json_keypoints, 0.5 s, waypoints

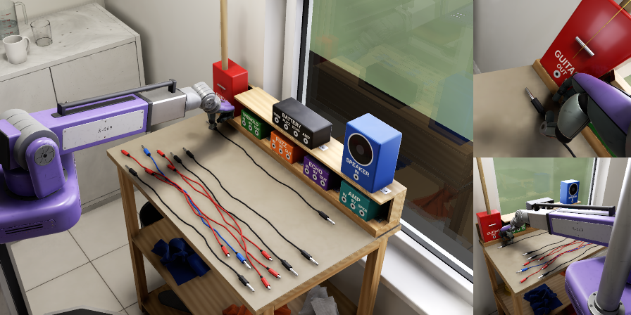R 641 382 865, 3 7 -100, 72 69 7, 8, tips 18 29 104, 18 67 105, 6 36 87, -9 31 79, -18 32 70. Base. Camera 209 -1316 2053, 22 76 -61, 96 -28 0
{"arm": {"points": [637.7, 372.9, 984.8, 630.8, 372.1, 864.2, 651.0, 391.3, 866.1], "thumb": [17.7, 28.7, 104.0], "index": [17.6, 67.0, 105.2], "middle": [6.4, 36.3, 86.8], "ring": [-9.0, 31.1, 78.5], "little": [-18.3, 31.9, 70.3]}, "base": [0.0, 0.0, 0.000]}

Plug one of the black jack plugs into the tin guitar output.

{"arm": {"points": [628.1, 383.4, 961.0, 621.2, 383.0, 840.4, 641.6, 402.1, 842.4], "thumb": [17.6, 28.5, 104.1], "index": [17.2, 67.1, 105.2], "middle": [6.3, 35.7, 86.7], "ring": [-9.2, 31.0, 78.0], "little": [-17.7, 32.5, 70.1]}}
